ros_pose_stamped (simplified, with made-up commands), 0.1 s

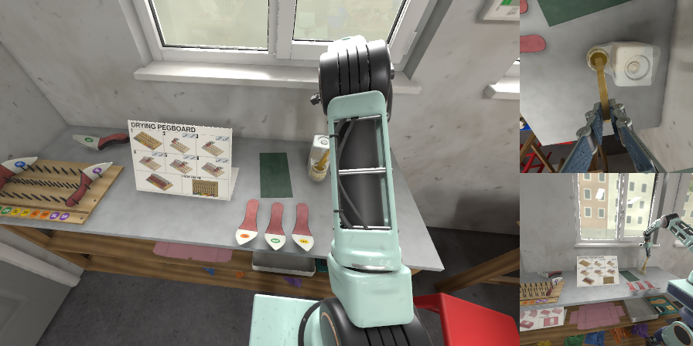R 663 -96 243, 3 -26 -96, 99 11 0, 13. Base. Head 6 49. Camera -2 143 757, 66 7 -75, 10 -99 0
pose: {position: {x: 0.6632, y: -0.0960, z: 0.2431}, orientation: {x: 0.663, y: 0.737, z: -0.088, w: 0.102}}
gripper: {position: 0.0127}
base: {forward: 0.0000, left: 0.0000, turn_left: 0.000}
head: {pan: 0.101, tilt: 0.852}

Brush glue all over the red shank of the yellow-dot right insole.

pose: {position: {x: 0.6630, y: -0.0947, z: 0.2462}, orientation: {x: 0.662, y: 0.736, z: -0.091, w: 0.105}}
gripper: {position: 0.0090}
base: {forward: 0.0000, left: -0.0001, turn_left: 0.000}
head: {pan: 0.098, tilt: 0.850}
